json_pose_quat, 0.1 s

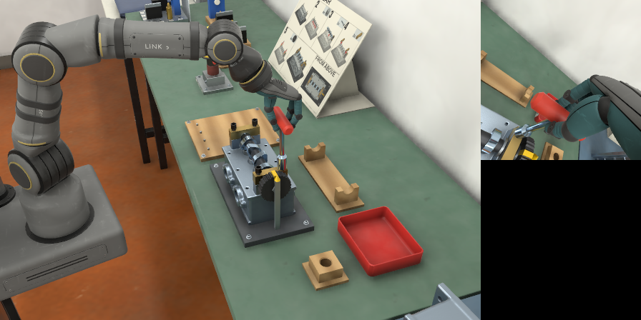R 506 -218 243, 0 0 -100, 93 -37 0, 6, tips 12 26 105, 20 46 106, 5 44 106. Base. Camera 54 -957 784, 35 73 -59, 89 -46 -4
{"arm": {"position": [0.506, -0.218, 0.243], "rotation": [0.002, 0.827, 0.562, 0.000], "gripper": 0.006, "thumb": [0.012, 0.026, 0.105], "index": [0.020, 0.046, 0.106], "middle": [0.005, 0.044, 0.106]}, "base": [0.000, 0.000, 0.000]}

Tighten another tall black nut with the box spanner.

{"arm": {"gripper": 0.000, "thumb": [0.014, 0.035, 0.102], "index": [0.019, 0.040, 0.105], "middle": [0.005, 0.044, 0.104]}}
